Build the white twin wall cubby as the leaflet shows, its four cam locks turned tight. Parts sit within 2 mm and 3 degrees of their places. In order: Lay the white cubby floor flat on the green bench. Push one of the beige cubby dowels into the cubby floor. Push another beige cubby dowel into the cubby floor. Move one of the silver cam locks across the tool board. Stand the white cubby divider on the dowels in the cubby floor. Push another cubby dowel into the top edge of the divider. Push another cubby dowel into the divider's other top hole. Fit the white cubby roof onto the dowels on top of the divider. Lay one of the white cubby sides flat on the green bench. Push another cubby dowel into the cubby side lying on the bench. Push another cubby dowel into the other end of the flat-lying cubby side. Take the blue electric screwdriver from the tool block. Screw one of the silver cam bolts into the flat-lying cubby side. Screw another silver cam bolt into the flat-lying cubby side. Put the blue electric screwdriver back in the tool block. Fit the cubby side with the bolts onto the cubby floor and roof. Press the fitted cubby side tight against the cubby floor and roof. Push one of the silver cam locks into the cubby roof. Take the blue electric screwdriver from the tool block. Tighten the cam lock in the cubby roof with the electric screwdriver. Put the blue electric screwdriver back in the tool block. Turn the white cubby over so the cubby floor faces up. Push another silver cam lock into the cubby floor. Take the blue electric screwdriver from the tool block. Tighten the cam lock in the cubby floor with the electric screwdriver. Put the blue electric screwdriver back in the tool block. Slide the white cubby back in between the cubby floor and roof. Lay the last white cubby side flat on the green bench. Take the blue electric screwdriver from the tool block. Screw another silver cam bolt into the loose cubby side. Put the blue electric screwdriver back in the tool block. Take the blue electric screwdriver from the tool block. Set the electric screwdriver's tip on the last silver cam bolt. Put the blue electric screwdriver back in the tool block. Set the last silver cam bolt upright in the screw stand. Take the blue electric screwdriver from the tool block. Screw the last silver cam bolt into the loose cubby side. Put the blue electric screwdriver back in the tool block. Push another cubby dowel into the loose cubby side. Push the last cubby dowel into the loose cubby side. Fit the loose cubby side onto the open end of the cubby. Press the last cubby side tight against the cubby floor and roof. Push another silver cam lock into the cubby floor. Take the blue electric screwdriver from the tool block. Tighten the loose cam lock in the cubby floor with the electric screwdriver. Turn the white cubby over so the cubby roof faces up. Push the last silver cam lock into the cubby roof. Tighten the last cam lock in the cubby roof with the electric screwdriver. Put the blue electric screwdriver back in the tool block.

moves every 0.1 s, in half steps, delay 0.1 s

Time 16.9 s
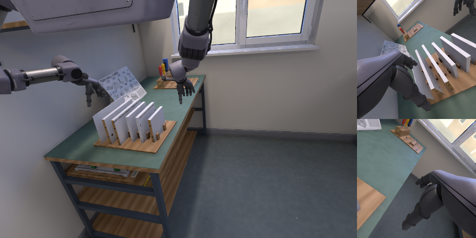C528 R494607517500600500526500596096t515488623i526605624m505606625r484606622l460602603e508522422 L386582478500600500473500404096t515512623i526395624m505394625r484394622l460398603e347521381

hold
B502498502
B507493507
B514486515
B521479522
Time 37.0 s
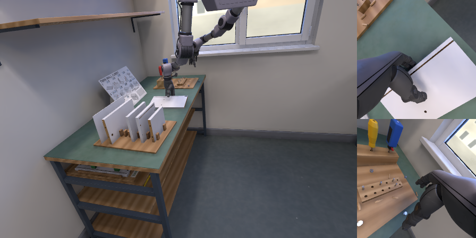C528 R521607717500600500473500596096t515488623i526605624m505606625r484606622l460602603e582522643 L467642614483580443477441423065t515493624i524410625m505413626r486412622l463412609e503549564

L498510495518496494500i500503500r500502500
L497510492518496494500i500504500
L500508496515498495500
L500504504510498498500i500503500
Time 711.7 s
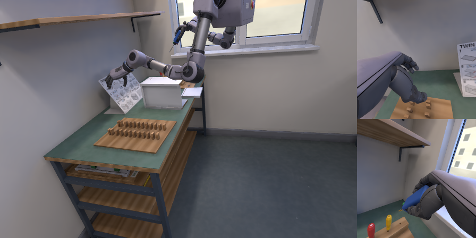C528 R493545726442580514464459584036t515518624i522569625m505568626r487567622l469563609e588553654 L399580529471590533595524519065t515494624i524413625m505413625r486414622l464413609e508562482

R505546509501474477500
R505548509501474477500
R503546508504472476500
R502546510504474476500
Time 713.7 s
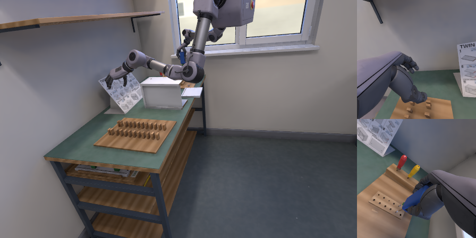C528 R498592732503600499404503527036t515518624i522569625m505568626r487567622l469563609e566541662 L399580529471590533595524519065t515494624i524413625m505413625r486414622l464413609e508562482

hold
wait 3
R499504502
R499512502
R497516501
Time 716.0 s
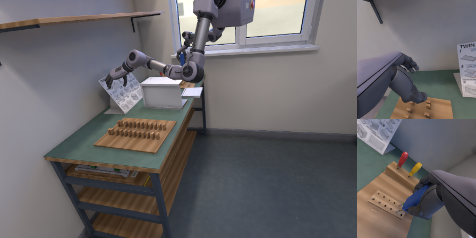C528 R497596732502600499404503527036t514518624i522569625m505569626r487568622l469563609e564541661 L399580529471590533595524519065t515494624i524413625m505413625r486414622l464413609e508562482

R503500499
R503494499
R502488501
R499482502
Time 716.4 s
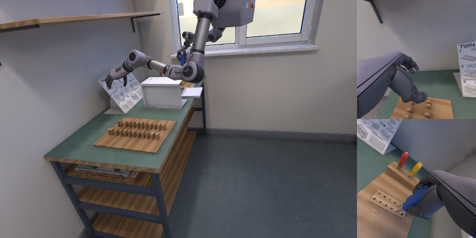C528 R498596732503600498404503527036t514518624i522569625m505569626r487568622l469563609e565541662 L399580529471590533595524519065t515494624i524413625m505413625r486414622l464413609e508562482

R497480501
R498478499
R499474502
R499474502
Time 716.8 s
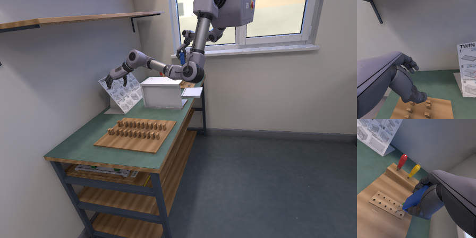C528 R497592732503600499404503527036t514518624i522569625m505569626r487568622l469563609e566541662 L399580529471590533595524519065t515494624i524413625m505413625r486414622l464413609e508562482

R499478502
R500486500t504541485r500492497
hold
hold
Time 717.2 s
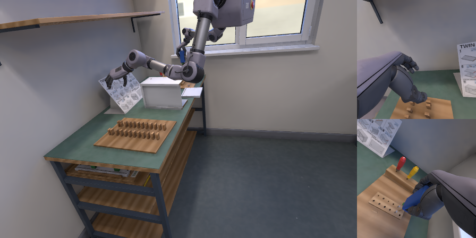C528 R497589732503600499404503527036t514518624i522569625m505569626r487568622l469563609e566541662 L399580529471590533595524519065t515494624i524413625m505413625r486414622l464413609e508562482

hold
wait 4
R500506500
R500514500
R500512500
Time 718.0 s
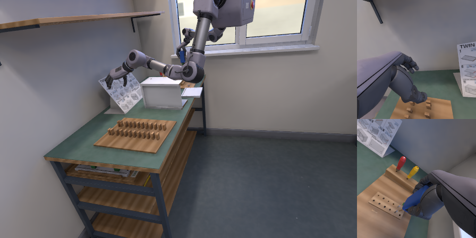C528 R498590732503600499404503527036t514518624i522569625m505569626r487568622l469563609e566541662 L399580529471590533595524519065t515494624i524413625m505413625r486414622l464413609e508562482

hold
R499498502
hold
Rt505541485r500493497
hold
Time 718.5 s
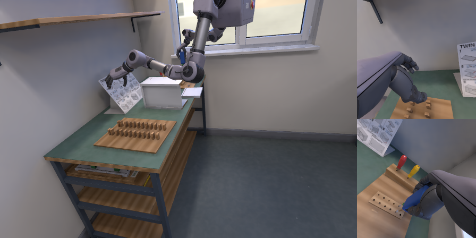C528 R498591732503600499404503527036t515518624i522569625m505569626r487568622l469563609e566541662 L399580529471590533595524519065t515494624i524413625m505413625r486414622l464413609e508562482

hold
R499458502r500494498
R499420502
R498402504
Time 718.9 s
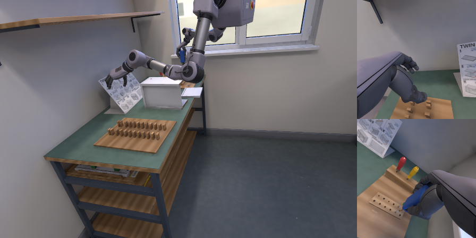C528 R497583732502600499404503527036t515518624i522569625m505569626r487568621l469563609e567540663 L399580529471590533595524519065t515494624i524413625m505413625r486414622l464413609e508562482

R500412500501500498500
R500444500
hold
hold
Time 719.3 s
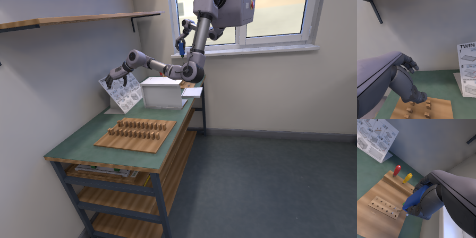C528 R497571732503600499404503527036t515518624i522569625m505569626r487568621l469563609e567538665 L399580529471590533595524519065t515494624i524413625m505413625r486414622l464413609e508562482

R500498500
B501500500
B510503500
B523507500
B535511500
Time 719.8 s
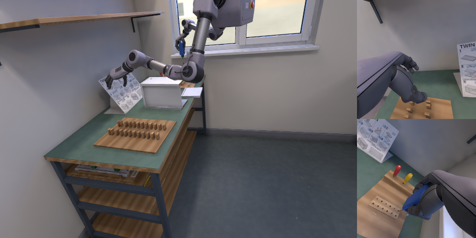C528 R496571732503600499404504527036t515518624i522569625m505569626r487568621l469563609e563538666 L397580530471590533595524519065t515494624i524413625m505413625r486414622l464413609e504562483

B538511500
B532509500
B517505500
hold
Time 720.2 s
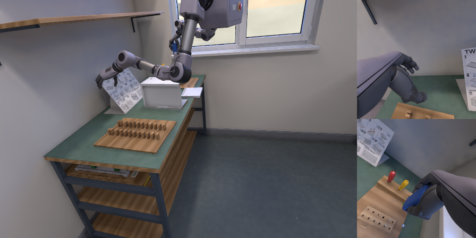C528 R480571737503600499404503527036t515518624i522569625m505569626r487568621l469563609e550538670 L381579534471590533595524519065t515494624i524413625m505413625r486414622l464413609e491562487

hold
hold
hold
hold
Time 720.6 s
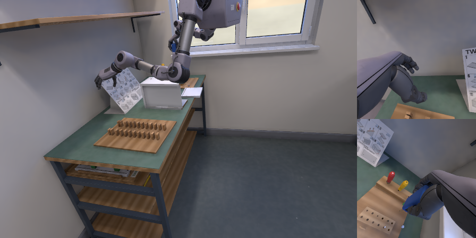C528 R480571736503600499404503527036t515518624i522569625m505569626r487568621l469563609e550538670 L382580534471590533595524519065t515494624i524413625m505413625r486414622l464413609e491562487

hold
R515524495499500497500
R530550491498500495500r500495499
R540566486499500493500
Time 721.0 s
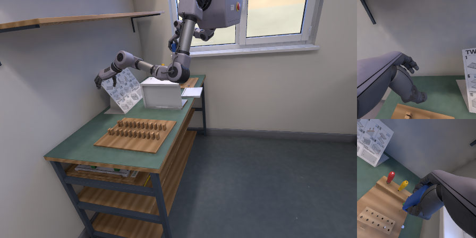C528 R482575736504600498404505527036t515518624i522569625m505569626r487568621l469563609e553540669 L382579534471590533595524519065t515494624i524413625m505413625r486414622l464413609e491562487

R537562489499500493500
R532554490499500493500
R528546490498500495500
R520532493500500496500
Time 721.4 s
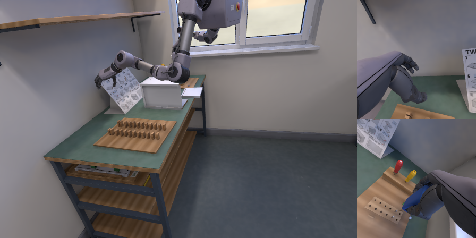C528 R490588733509600497404510527036t515518624i522569625m505569626r487568621l469563609e559545666 L382580534471590533595524519065t515494624i524413625m505413625r486414622l464413609e491562487

R512518498
hold
R500500500
hold
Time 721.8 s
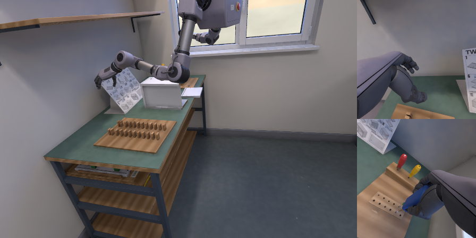C528 R493592732511599497404511527036t515518624i522569625m505569626r487568622l469563609e560546666 L382580534471590533595524519065t515494624i524413625m505413625r486414622l464413609e491562487

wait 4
R500506500
R502514501
R502518501
R502516501
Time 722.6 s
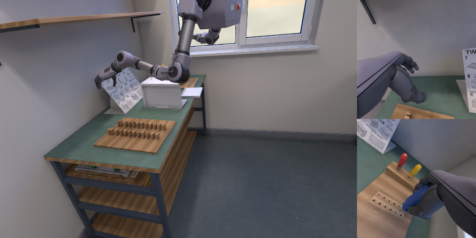C528 R493594732511599497404511527036t515518624i522569625m505569626r487568622l469563609e559546665 L382580534471590533595524519065t515494624i524413625m505413625r486414622l464413609e491562487

R499510502
R499504502
R499500502500500500500
R502500501
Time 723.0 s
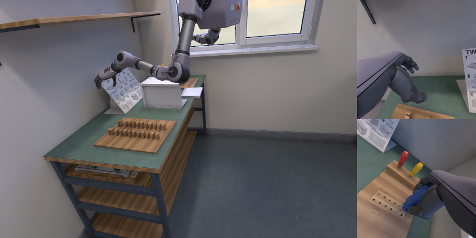C528 R493596733511599497404511527036t515518624i522569625m505569626r487568622l469563609e559546665 L382580534471590533595524519065t515494624i524413625m505413625r486414622l464413609e491562487

R500500500
R500502500
hold
R500500500
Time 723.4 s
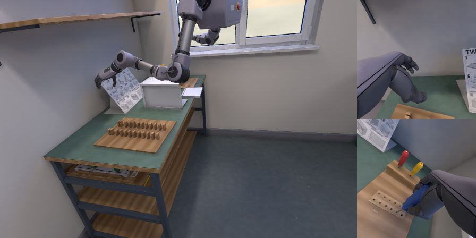C528 R493597732511599497404511527036t515518624i522569625m505569626r487568622l469563609e559546665 L382580534471590533595524519065t515494624i524413625m505413625r486414622l464413609e491562487

R499500502
R501502503t503541485m500487495r500494498
R502502501
R500504500
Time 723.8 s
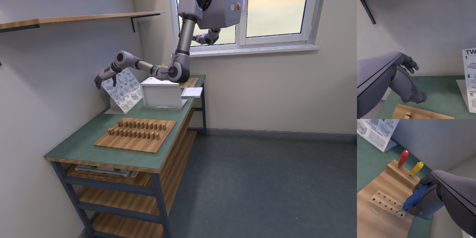C528 R493597733511599497404511527036t515518624i522569625m505569626r487568621l469563609e559546665 L382580534471590533595524519065t515494624i524413625m505413625r486414622l464413609e491562487

R500506500
R501506498
hold
hold
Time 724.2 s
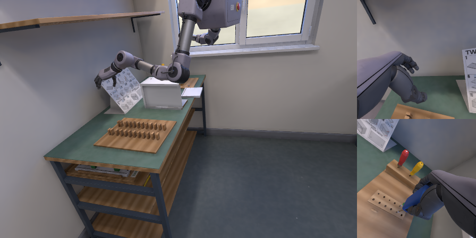C528 R493597733511599497404511527036t515518624i522569625m505569626r487568621l469563609e559546665 L382580534471590533595524519065t515494624i524413625m505413625r486414622l464413609e491562487

R503506499
hold
hold
hold
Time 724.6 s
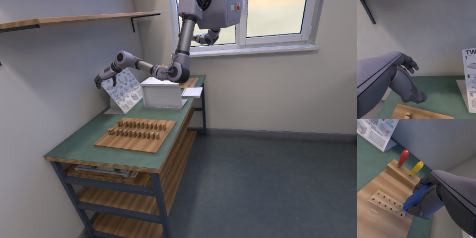C528 R493597733511599497404511526036t515518624i522569625m505569626r487568621l469563609e559546665 L382580534471590533595524519065t515494624i524413625m505413625r486414622l464413609e491562487

R501500498
R501492498
R500488500
R497482501
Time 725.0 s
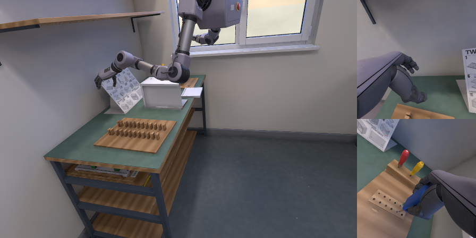C528 R493597732511599497404512526036t515518624i522569625m505569626r487568621l469563609e559546665 L382580534471590533595524519065t515494624i524413625m505413625r486414622l464413609e491562487

R497480501
R497478501
R497474501
R497472501r500495499
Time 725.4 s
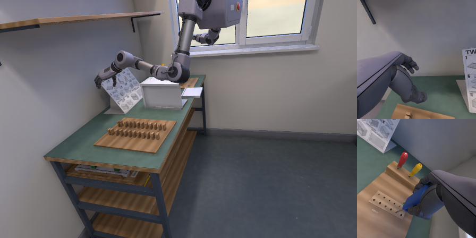C528 R493593732511599497404511527036t515518624i522569625m505569626r487568621l469563609e560546666 L382580534471590533595524519065t515494624i524413625m505413625r486414622l464413609e491562487

R497478501
R499486502
R499492502
hold
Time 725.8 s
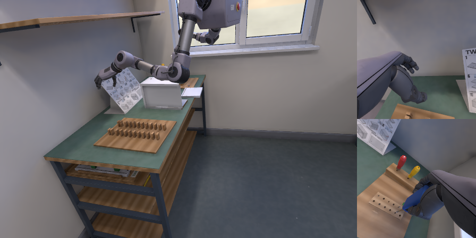C528 R492589733511599497404511527036t514518624i522569625m505569626r487569622l469563609e560545666 L382580534471590533595524519065t515494624i524413625m505413625r486414622l464413609e491562487

hold
hold
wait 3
Rt505541485i498477492r500494498 B495499500
B484495501
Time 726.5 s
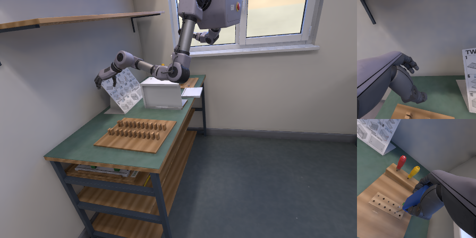C528 R492589733511599497404511527036t514518624i522569625m505569626r487569622l469563609e560545666 L382580534471590533595524519065t515494624i524413625m505413625r486414622l464413609e492562486

B470491502
B462488502
B464489502
B476493501
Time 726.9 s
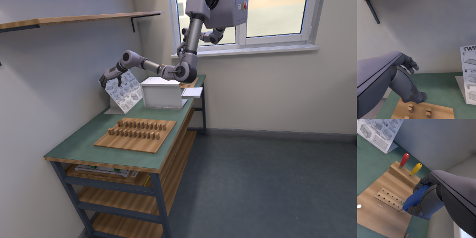C528 R505589729511599497404512526036t515518624i522569625m505569626r487568621l469563609e574545663 L395580529471590533595524520065t515494624i524413625m505413625r486414622l464413609e506562482

hold
hold
hold
hold
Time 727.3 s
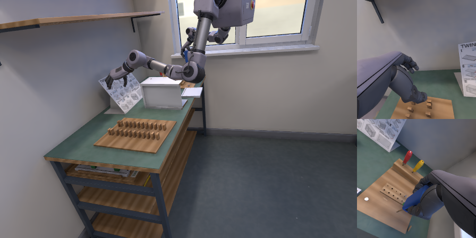C528 R508589728511599497404511526036t515518624i522569625m505569626r487568621l469563609e576545662 L399579528470590533595524520065t515494624i524413625m505413625r486414622l464413609e508562482

hold
hold
R511498457499488502500
R525498413498476504500
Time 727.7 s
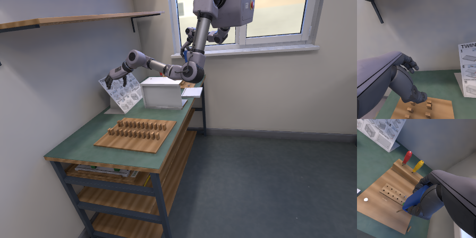C528 R508589727511599497404511525036t515518624i522569625m505569626r487568621l469563609e579547661 L399580528470590533595524520065t515494624i524413625m505413625r486414622l464413609e508562482

R532500392498470504500
R529498393500470504500
R528496395498470506500
R529498393496470505500
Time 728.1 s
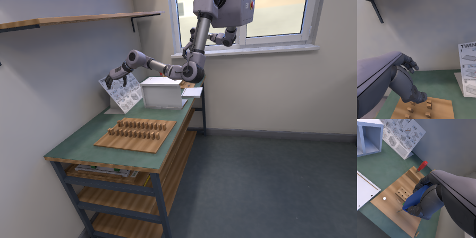C528 R515589705508600499400508504036t515518624i522569625m505569626r487568621l469563609e598553655 L399580528471590533595524520065t515494624i524413625m505413625r486414622l464413609e508562482

R529496393498470504500
R528498395498472504500
R529500399496472505500
R526504407496474505500
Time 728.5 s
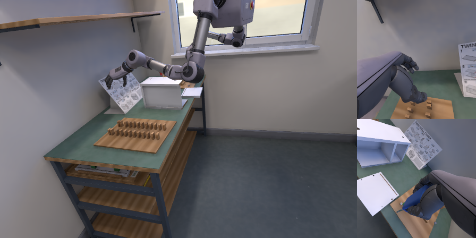C528 R521589682505600500402505483036t515518624i522569625m505569626r487568621l469563609e612554649 L399580528471590533595524520065t515494624i524413625m505413625r486414622l464413609e508562482

R517516438498482504500
R506526470499492502500
R502522490500496500500
R502512496t505541485r500495499
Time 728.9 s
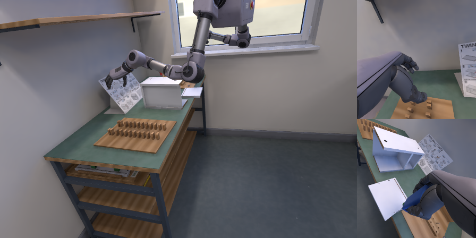C528 R524593671503600499404502472036t515518624i522569625m505569626r487568621l469563609e616556643 L399580528471590533595524520065t515494624i524413625m505413625r486414622l464413609e508562482

hold
R500500500
hold
hold
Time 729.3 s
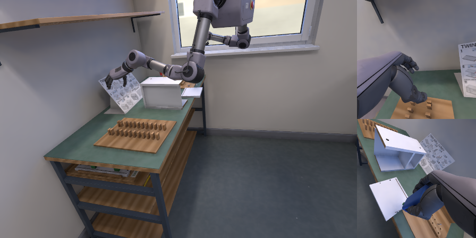C528 R524594671503600499404503472036t515518624i522569625m505569626r487568622l469563609e616556642 L399580528471590533595524520065t515494624i524413625m505413625r486414622l464413609e508562482

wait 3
R500504500500508500500
R498512499500516500500
R499514497500516500500
R498512499500514500500
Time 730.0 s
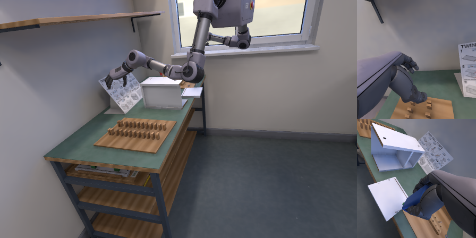C528 R524596670503600499402503479036t515518624i522569625m505569626r487568622l469563609e616558639 L399580528471590533595524520065t515494624i524413625m505413625r486414622l464413609e508562482

R499506502500510500500
R500502500500506500500
hold
hold
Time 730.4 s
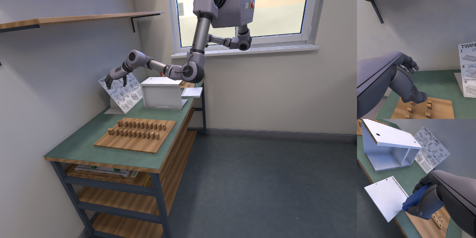C528 R524598670503600498401503485036t515518624i522569625m505569626r487568622l469563609e616559638 L399580528471590533595524520065t515494624i524413625m505413625r486414622l464413609e508562482

R499498502
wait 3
R500498500
hold
hold
R497498501
hold
R497498501
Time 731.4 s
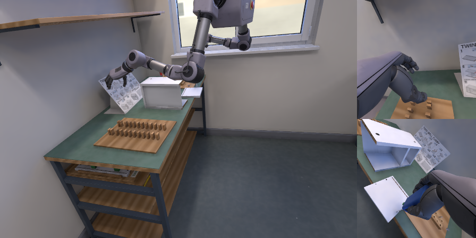C528 R524598670503600498401503485036t515518624i522569625m505569626r487568622l469563609e615559638 L399580528471590533595524520065t515494624i524413625m505413625r486414622l464413609e508562482

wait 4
R499498502
hold
R499500502
hold
R500502500
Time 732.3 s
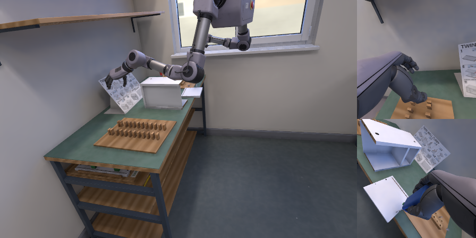C528 R524598671503600498401503485036t515518624i522569625m505569626r487568622l469563609e615559637 L399580528471590533595524520065t515494624i524413625m505413625r486414622l464413609e508562482

R500502500
R500504500
R500504500
hold
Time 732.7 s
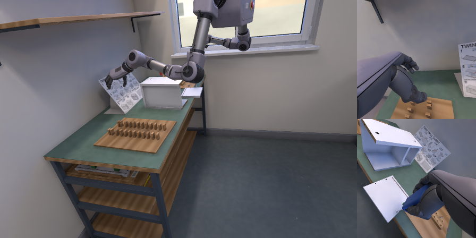C528 R524599671503600498401503485036t515518624i522569625m505569626r487568622l469563609e615559637 L399580528471590533595524520065t515494624i524413625m505413625r486414622l464413609e508562482

hold
hold
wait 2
R499498502500516500500
R497498503500532500500
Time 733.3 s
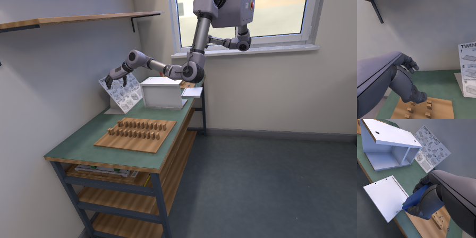C528 R524599671503600498401503489036t515518624i522569625m505569626r487568622l469563609e615560636 L399580528471590533595524520065t515494624i524413625m505413625r486414622l464413609e508562482

R496498500500538500500
R496498500502538501500
R497498501502538501500
R497500501500536500500
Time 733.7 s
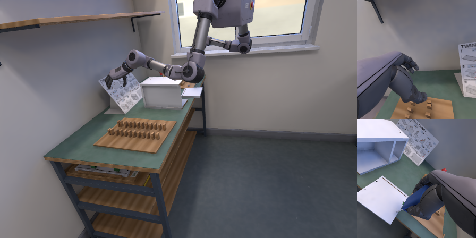C528 R523599671502600498402502517036t515518624i522569625m505569626r487568622l469563609e614563628 L399580528471590533595524520065t515494624i524413625m505413625r486414622l464413609e508562482

R497500503500538500500
R497500503500536500500
R497500501500538500500t504541485m500486494r500495499
R497500501503538499500
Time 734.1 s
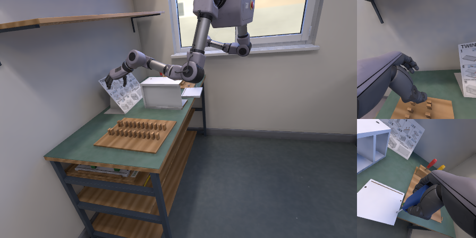C528 R522599671501600496410503544036t515518624i522569625m505569626r487569622l469563609e609567619 L399580528470590533595524520065t515494624i524413625m505413625r486414622l464413609e508562482

R497500501503536499500
R497500503500536500500
R496500505500538500500
R497500503500536500500
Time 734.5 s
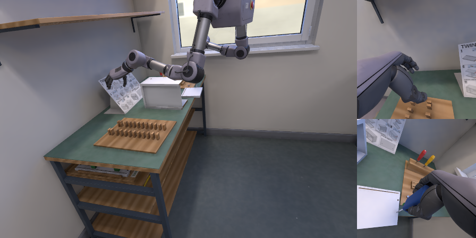C528 R522599672500600497426503567036t514518624i522569625m505569626r487569622l469563609e602569610 L399580528471590533595524520065t515494624i524413625m505413625r486414622l464413609e508562482

R500502500500522500500
R502504501
hold
R501506498
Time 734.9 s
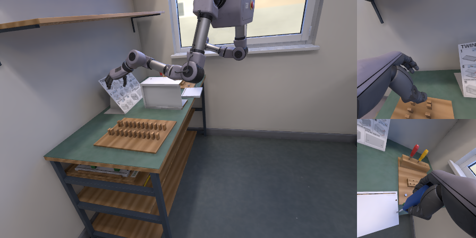C528 R522599672500600497432503574036t514518624i522569625m505569626r487569622l469563609e600569607 L399580528471590533595524520065t515494624i524413625m505413625r486414622l464413609e508562482

R501508498
R503508497
R503508497
Rt506541485r500494498
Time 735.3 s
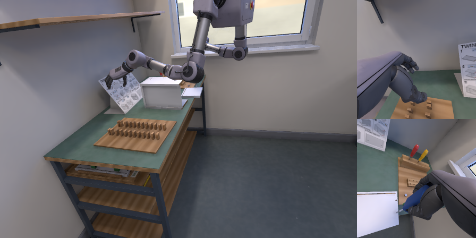C528 R522599672500600497432502574036t514518624i522569625m505569625r487569622l469563609e600569607 L399580528471590533595524520065t515494624i524413625m505413625r486414622l464413609e508562482

hold
hold
hold
hold
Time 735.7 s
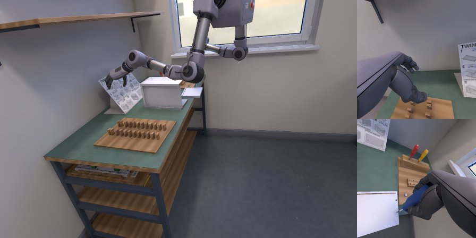C528 R522599672500600497432502574036t515518624i522569625m505569625r487569622l469563609e600569607 L399580528471590533595524520065t515494624i524413625m505413625r486414622l464413609e508562482

Rm500486495r499495499
hold
hold
hold
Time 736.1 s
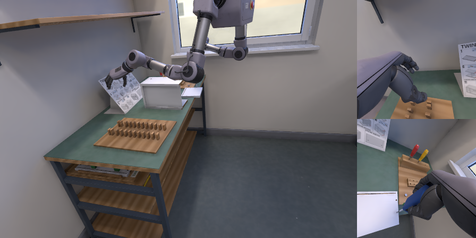C528 R522600672500600497432502574036t515518624i522569625m505569625r487569622l469563609e600569607 L399580528471590533595524520065t515494624i524413625m505413625r486414622l464413609e508562482

hold
hold
hold
hold
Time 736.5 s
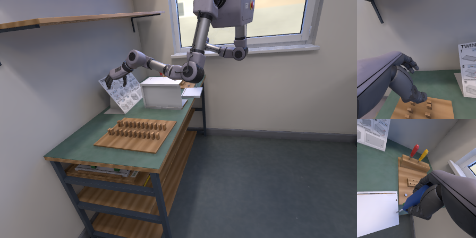C528 R522600672500600497432502574036t514518624i522569625m505569625r487569622l469563609e600569607 L399580528471590533595524520065t515494624i524413625m505413625r486414622l464413609e508562482

hold
hold
hold
Rt507541485r499495499
